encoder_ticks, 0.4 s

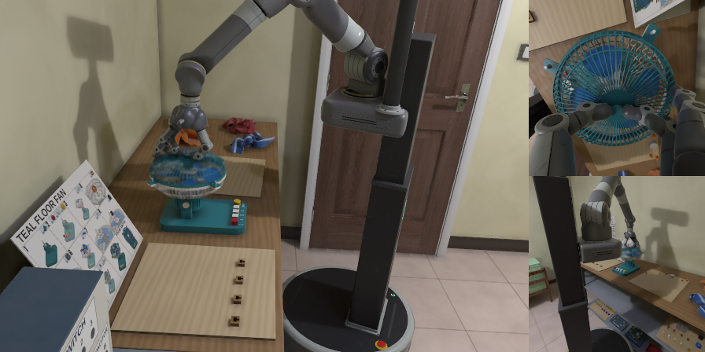R joints -55 47 -15 89 0 50 19, 512 429 232, 6 1 -100, 100 6 6, 15, tips 0 -20 157, 30 96 176, 0 18 160, -30 97 176. Torso joints 910. Base. Camera -201 1603 805, 32 -85 -42, -92 -38 6
1419,2578,1872,3066,2054,2619,2259,15,0,-20,157,30,96,176,0,18,160,-30,97,176,910,0,0,2048

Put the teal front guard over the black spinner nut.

1419,2576,1872,3066,2053,2620,2259,20,0,-24,158,30,97,176,0,21,160,-30,97,176,910,0,0,2048
